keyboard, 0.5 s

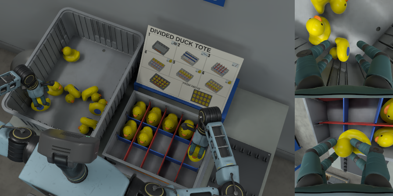R 184 1540 458, -14 93 -33, 37 36 86, 27, tips 19 -22 130, 19 21 131, -19 20 131, -19 -21 131. L -496 1591 728, 9 100 0, 16 -1 -99, 57, tips 18 35 131, 19 -37 131, -19 -37 131, -19 37 131. Base. Camera 1699, -1 91 41, 100 1 0

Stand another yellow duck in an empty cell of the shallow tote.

R> d1 f64 w1 x16 thumb -1 4 -2 index 0 -6 -4 middle 0 -6 -3 ring 0 6 -3 L> d5 f36 w2 j1 x9 thumb 0 -1 0 index 0 2 0 middle 0 2 0 ring 0 -2 0
